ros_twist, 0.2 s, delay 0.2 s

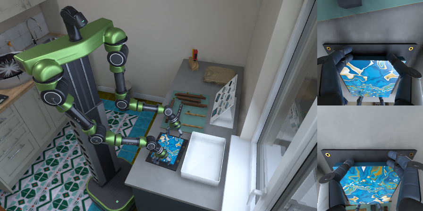R 464 130 34, -7 7 -99, -93 -37 4, 78, tips 0 -47 146, 12 49 147, -12 47 147. L 396 387 37, -1 -11 -99, 99 16 -3, 80, tips 0 48 146, 12 -49 147, -12 -49 147. Base. Camera 1065 -599 1443, -47 57 -67, 79 61 -3

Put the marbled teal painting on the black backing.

right_twist: {linear: {x: 0.001, y: -0.005, z: 0.039}, angular: {x: -0.06, y: -0.04, z: -0.08}}
right_gripper: {position: 0.082}
right_thumb: {thumb_x: 0.000, thumb_y: -0.007, thumb_z: 0.001}
right_index: {index_x: 0.000, index_y: 0.000, index_z: 0.000}
right_middle: {middle_x: 0.000, middle_y: 0.006, middle_z: 0.000}
left_twist: {linear: {x: -0.003, y: 0.006, z: 0.046}, angular: {x: 0.10, y: 0.00, z: 0.02}}
left_gripper: {position: 0.083}
left_thumb: {thumb_x: 0.000, thumb_y: 0.007, thumb_z: 0.000}
left_index: {index_x: 0.000, index_y: -0.005, index_z: 0.000}
left_middle: {middle_x: 0.000, middle_y: 0.000, middle_z: 0.000}
cmd_vel: {linear: {x: 0.000, y: 0.000}, angular: {z: 0.00}}
